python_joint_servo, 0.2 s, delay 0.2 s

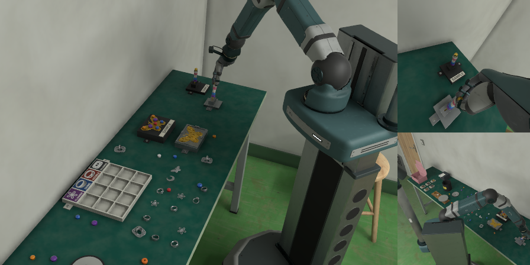R joints 89 58 91 10 32, 96 -590 102, 32 19 -93, -41 -86 -31, 4, tips 14 37 124, 24 55 126, 6 56 124. Torso joints 777. Base. Camera 965 846 1083, -39 -70 -60, -89 45 6
arm.servo_j([1.561, 1.004, 1.587, 0.174, 0.556])
arm.gripper.move(0.004)
arm.move_thumb(0.014, 0.037, 0.124)
arm.move_index(0.024, 0.055, 0.126)
arm.move_middle(0.006, 0.056, 0.124)
torso.move(0.777)
base.move(0.000, 0.000, 0.000)

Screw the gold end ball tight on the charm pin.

arm.servo_j([1.535, 0.950, 1.843, -0.292, 0.532])
arm.gripper.move(0.000)
arm.move_thumb(0.018, 0.057, 0.116)
arm.move_index(0.021, 0.042, 0.120)
arm.move_middle(0.005, 0.050, 0.122)
